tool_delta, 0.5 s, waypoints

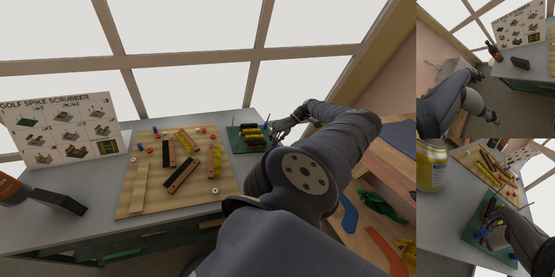R 375 548 547, 0 100 0, -100 0 -9, 18, tips 15 29 125, 24 62 125, 7 62 125, -10 42 56, -22 41 51. L -463 143 -108, 0 100 0, 79 0 -61, 96, tips 15 12 123, 21 -106 124, 4 -106 125, -13 -107 122, -28 -104 102. Base. Head -52 44. Camera 604, 0 70 71, 100 0 0

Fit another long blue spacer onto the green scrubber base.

R500506417500500500513t500495500i500507500m500507500r500499505l501499505 L500500500 B500500500
